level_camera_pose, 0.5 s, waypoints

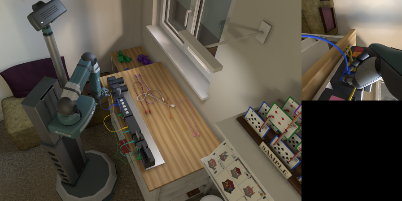R -291 1507 1393, 64 69 33, -43 -2 90, 5, tips 16 33 124, 17 60 125, 7 45 63. Base. Camera 2351, 3 75 66, 100 -4 0
R427877598564569533457498590005t500500500i500500500m500500500 B500500500

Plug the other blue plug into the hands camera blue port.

R430877600567566535456498590000t504539480i506463479
